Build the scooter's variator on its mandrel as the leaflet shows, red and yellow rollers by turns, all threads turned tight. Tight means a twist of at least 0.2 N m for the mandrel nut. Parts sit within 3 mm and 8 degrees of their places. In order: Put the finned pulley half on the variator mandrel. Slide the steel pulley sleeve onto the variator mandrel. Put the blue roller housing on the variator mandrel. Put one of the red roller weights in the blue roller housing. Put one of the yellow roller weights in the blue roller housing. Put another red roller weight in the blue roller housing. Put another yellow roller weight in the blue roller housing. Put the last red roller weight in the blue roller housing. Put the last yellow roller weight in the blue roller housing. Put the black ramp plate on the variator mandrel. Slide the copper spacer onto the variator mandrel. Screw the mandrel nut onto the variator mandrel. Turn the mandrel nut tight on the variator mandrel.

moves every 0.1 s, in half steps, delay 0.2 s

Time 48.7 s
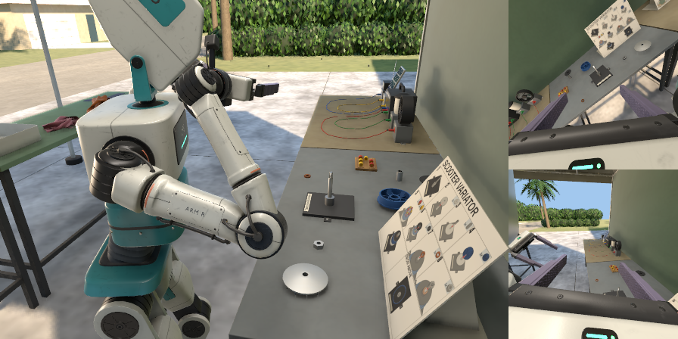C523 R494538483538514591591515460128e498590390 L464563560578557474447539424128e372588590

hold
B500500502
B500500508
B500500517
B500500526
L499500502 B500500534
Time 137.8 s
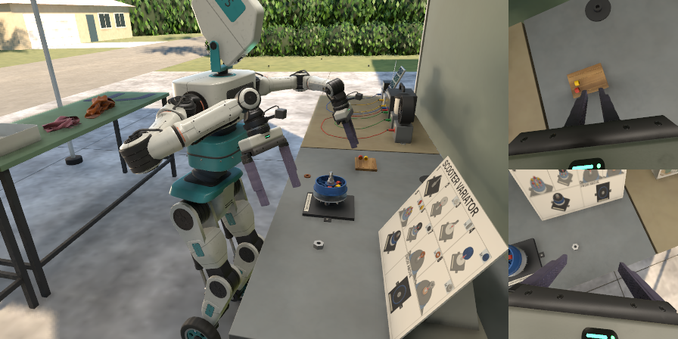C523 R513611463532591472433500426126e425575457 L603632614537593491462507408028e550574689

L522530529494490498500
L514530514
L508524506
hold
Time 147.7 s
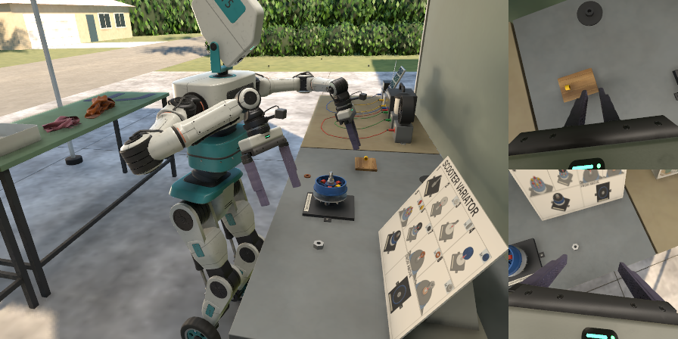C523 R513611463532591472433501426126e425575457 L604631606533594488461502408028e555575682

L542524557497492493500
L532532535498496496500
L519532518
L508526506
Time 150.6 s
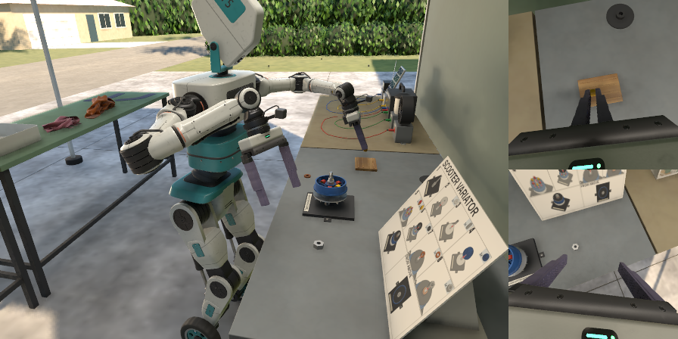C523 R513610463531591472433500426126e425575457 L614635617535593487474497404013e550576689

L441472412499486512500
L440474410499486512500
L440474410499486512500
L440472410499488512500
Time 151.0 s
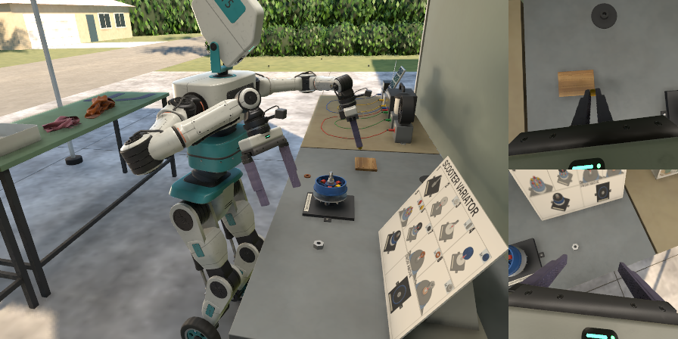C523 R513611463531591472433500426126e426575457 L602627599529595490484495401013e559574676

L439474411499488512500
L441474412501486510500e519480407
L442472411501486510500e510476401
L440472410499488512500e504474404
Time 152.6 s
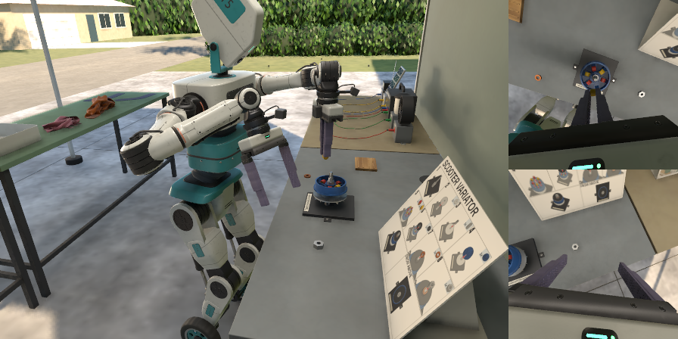C523 R513611463531591472433500426126e426576457 L552608524500600500524500403013e551556597

L502566501
L500556500
L500544500
L500528500
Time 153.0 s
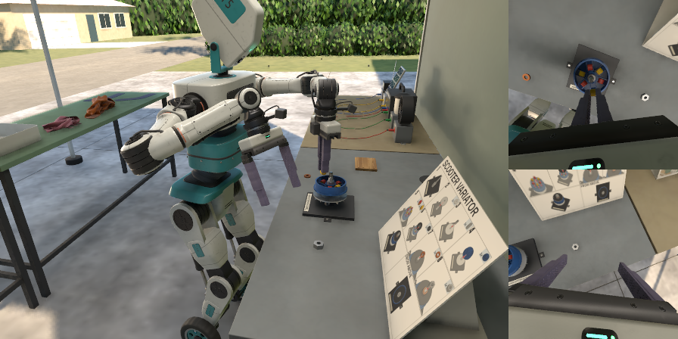C523 R513610463531591472433500426126e426576457 L551621522500600500525500403013e552563597

L500516500
L500506500
L500502500
hold
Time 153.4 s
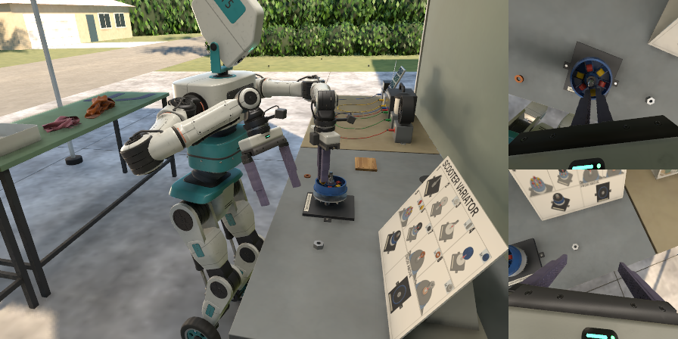C523 R513611463531591472433500426126e426576457 L551628522500600500524500403013e553566597

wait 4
L500506500500498500500
L498514499
L498516499
L500514500
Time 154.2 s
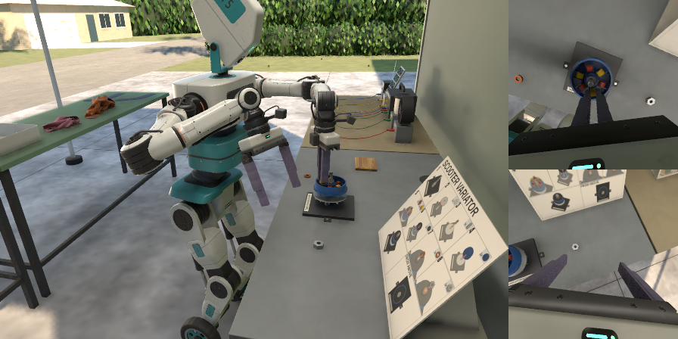C523 R513611463531591472433500426126e426576457 L551629522501600500525500403013e553566597

L500514500
L500510500
L500504500
L500502500
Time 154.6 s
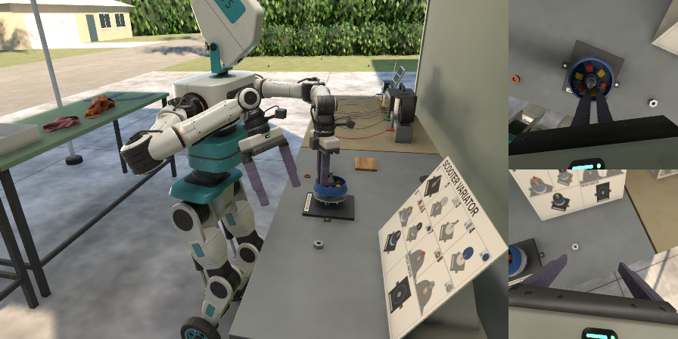C523 R513611463531591472433500426126e426576457 L551632522501600500525500403013e553568597

hold
hold
L500502500500500500510
L500502500500500500503
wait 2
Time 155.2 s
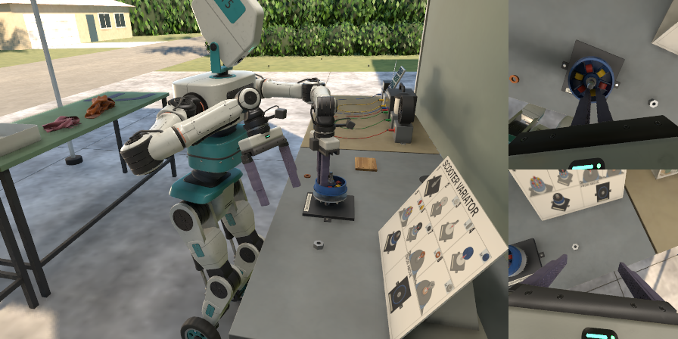C523 R513610463532591472433500426126e426576457 L551633522501600500525500403014e553568597

hold
hold
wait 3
L500476500
L501450498499502497500
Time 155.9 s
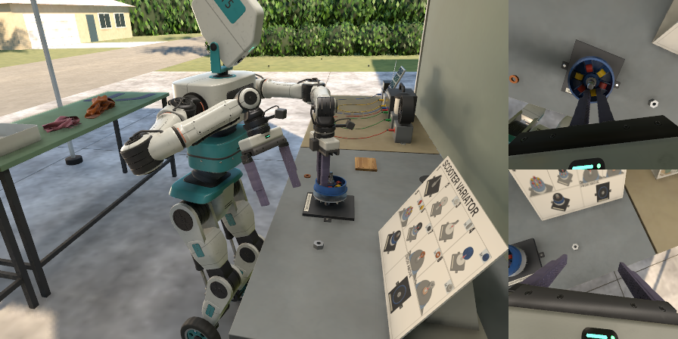C523 R513611463531591472433500426126e426576457 L551633522501600500525500403016e553568597

L501428498496508492500
L507418500494512487536
L528426509494514484500
L552446520494514484500
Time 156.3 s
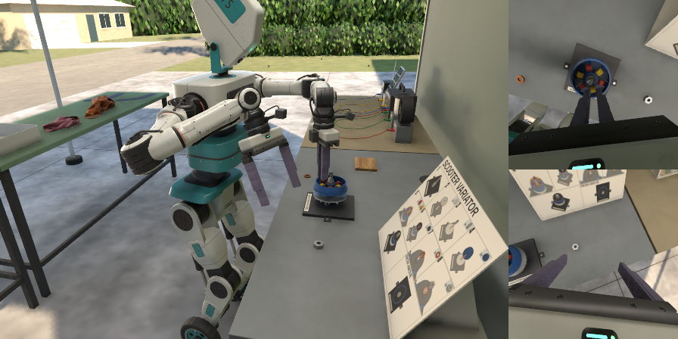C523 R513611463531591472433500426126e426576457 L551623521503600498523498403016e553563597

L577480532492516483500
L594508539493516481500
L602520541494516479500
L602520541494516479500
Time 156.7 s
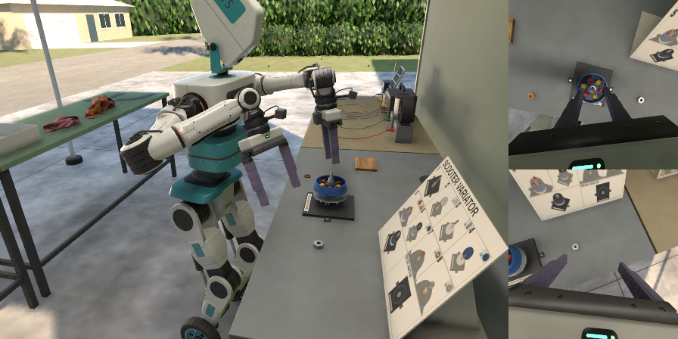C523 R513611463532591472433500426126e426576457 L561612525516598492511490401052e557557605

L601522543496516481500
L601522543496516481500
L601520543496516478500
L601518543496514478500
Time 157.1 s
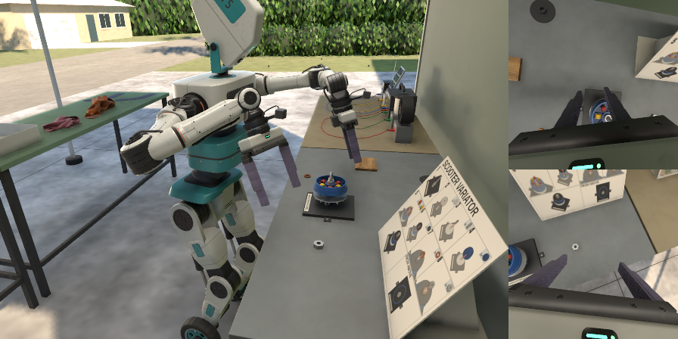C523 R513610463532591472433500426126e426576457 L584616535529595485497486401052e563559620

L601520543497514479500
L602518541498514477500
L601518543498514477500
L601518543498514477500
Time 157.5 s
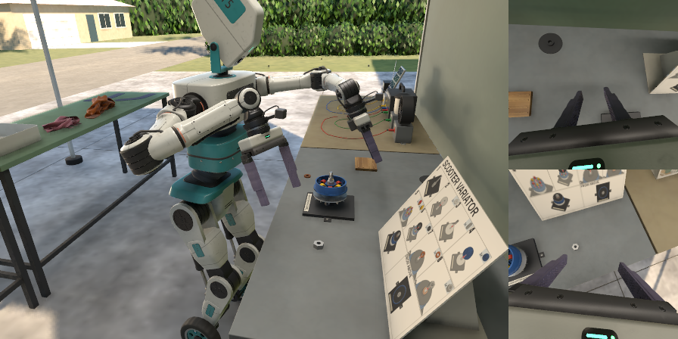C523 R513610463532591472433500426126e425576457 L606621544541589479483485403052e566563633

L601518543497514476500
L601518543499514476500
L600518545499512476500
L601518543499512476500
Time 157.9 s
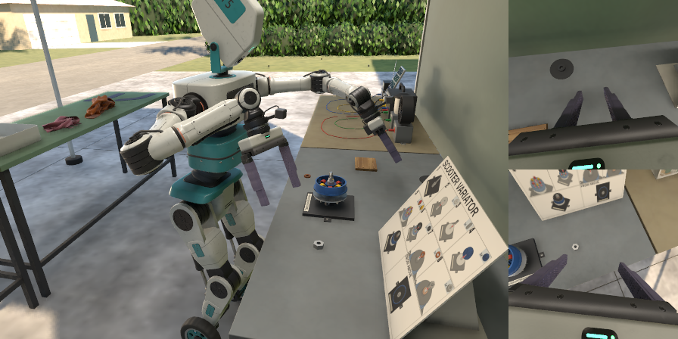C523 R513611463532591472433500426126e426576457 L628625554553580473470487405052e567568643

L601518543499512476500
L598518541499510476500
L587528536500508478500e499520497
L573540524499508483500e499526483
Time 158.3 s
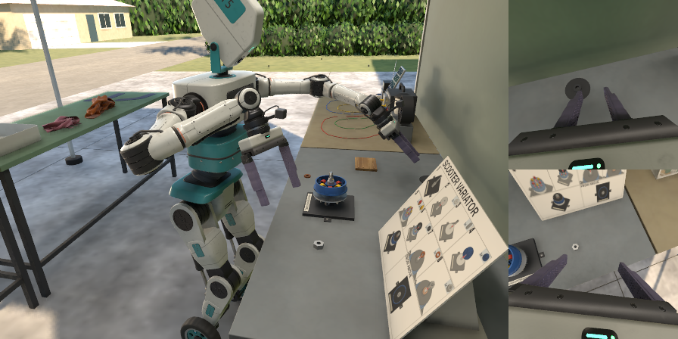C523 R513610463532591472433500426126e426576457 L650629564564570467459494409052e567574649

L550546512499504490500
L529550503
L515538496
L508524496
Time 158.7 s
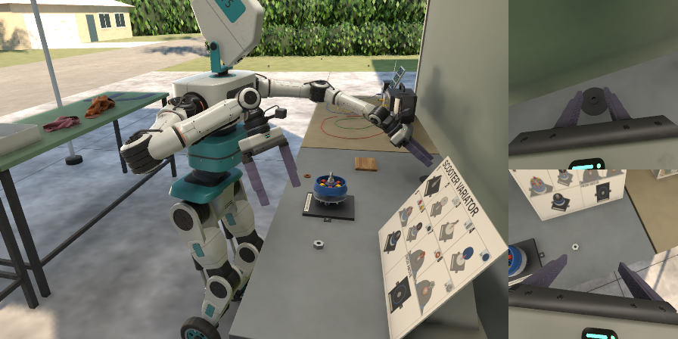C523 R513610463532591472433500426126e425575457 L666637570570562464454500411052e566579646

L503512499
hold
hold
hold
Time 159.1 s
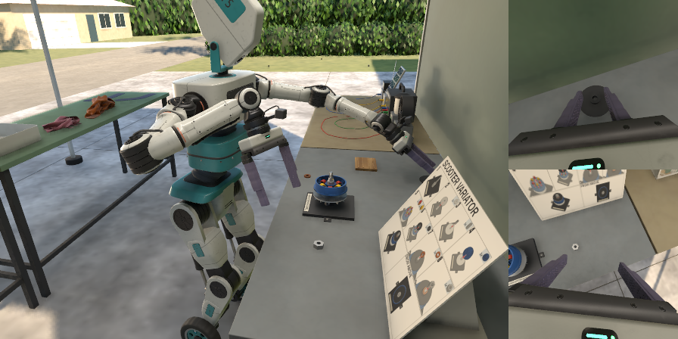C523 R513611463531591472433500426126e425575457 L668643570570562464454500411052e566583642

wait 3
L508516496
L514534490
L515538488
L514528493501500498500
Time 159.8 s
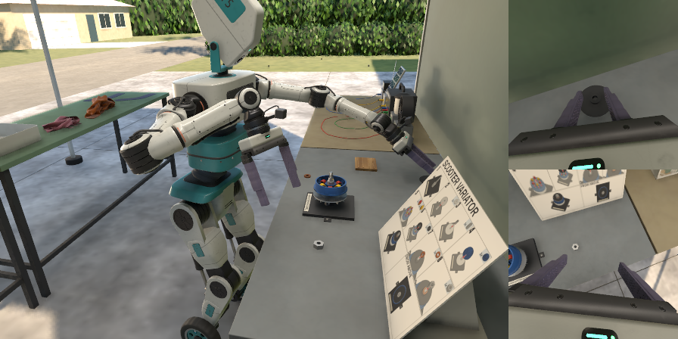C523 R513610463532591472433500426126e425575457 L669644570570562464454500411052e566584640

L509520497
L507514497500500500460
L504508498500500500460
L501502498500500500460
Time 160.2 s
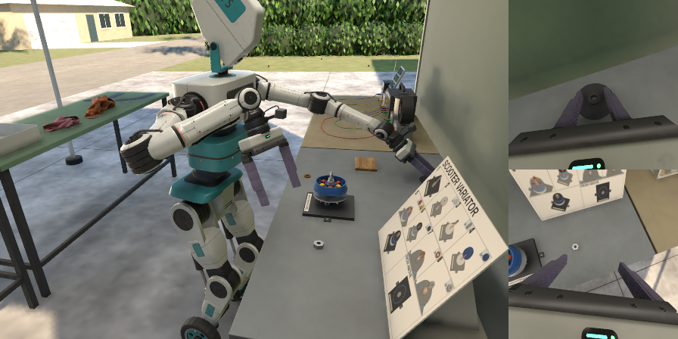C523 R513611463531591472433500426126e425575457 L672651568570562464454500411052e564588632

hold
hold
L500500500500500500469
hold
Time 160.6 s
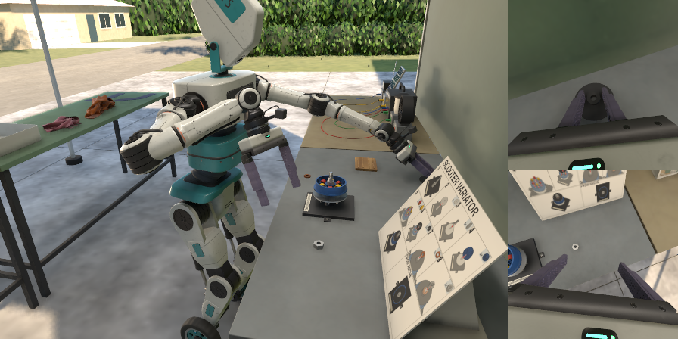C523 R513610463532591472433500426126e425575457 L672652567570562464454500411031e564589630

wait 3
L498476499500502500500
L495450497500506500500
L481428492500508500500
L461422483500510500500
